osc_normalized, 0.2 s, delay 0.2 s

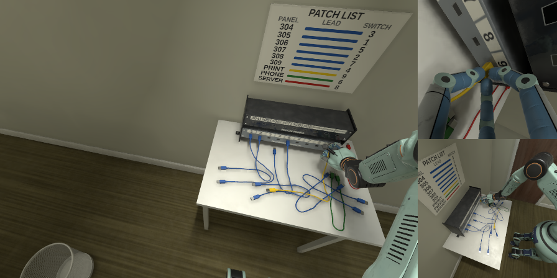R 611 -209 87, 81 -1 -59, 30 -85 43, 7, tips 0 -12 146, 9 5 147, -11 5 147. Base. Camera 44 226 758, 61 13 -78, 21 -98 0

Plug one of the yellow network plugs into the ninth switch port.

[-0.050, 0.003, 0.015, 0.000, 0.000, 0.000, 0.62, 0.000, -0.049, 0.005, 0.026, 0.016, 0.000, -0.041, 0.022, -0.002, 0.002, 0.000, 0.000]
